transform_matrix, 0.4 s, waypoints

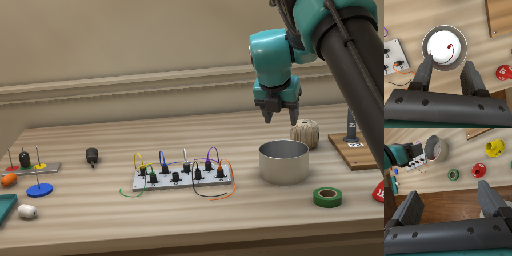R 451 -244 288, 70 7 -71, -42 -76 -49, 94. L 734 -144 165, 26 -37 -89, -82 -57 0, 50. Camera -171 608 572, 82 -46 -34, -52 -85 -8
right matrix: 0.575 -0.423 0.701 0.451 -0.646 -0.760 0.071 -0.244 0.503 -0.493 -0.710 0.288; gripper: 0.094
left matrix: 0.508 -0.822 0.258 0.734 -0.735 -0.570 -0.367 -0.144 0.449 -0.003 -0.894 0.165; gripper: 0.050

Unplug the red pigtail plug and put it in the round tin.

right matrix: 0.574 -0.423 0.701 0.451 -0.646 -0.760 0.070 -0.244 0.503 -0.493 -0.710 0.288
left matrix: 0.497 -0.822 0.278 0.730 -0.716 -0.570 -0.403 -0.139 0.490 0.001 -0.872 0.176
